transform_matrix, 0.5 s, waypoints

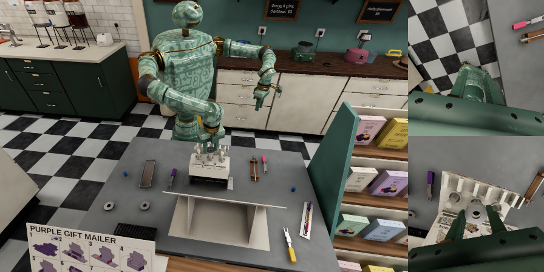R 573 -233 215, 0 0 -100, 27 96 0, 42. L 491 199 237, 0 -1 -100, 25 -97 0, 34. Base. Camera 1062 -657 858, -59 47 -66, 61 79 1
right matrix: -0.962 0.273 -0.004 0.573 0.273 0.962 -0.002 -0.233 0.003 -0.003 -1.000 0.215; gripper: 0.042
left matrix: 0.967 0.253 -0.005 0.491 0.253 -0.967 -0.005 0.199 -0.006 0.004 -1.000 0.237; gripper: 0.034
base: 0.000 0.000 0.000

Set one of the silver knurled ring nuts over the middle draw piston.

right matrix: -0.962 0.273 -0.003 0.573 0.273 0.962 -0.003 -0.234 0.002 -0.003 -1.000 0.182; gripper: 0.033
left matrix: 0.967 0.253 -0.004 0.491 0.253 -0.967 -0.005 0.199 -0.005 0.004 -1.000 0.237
base: 0.000 0.000 0.001
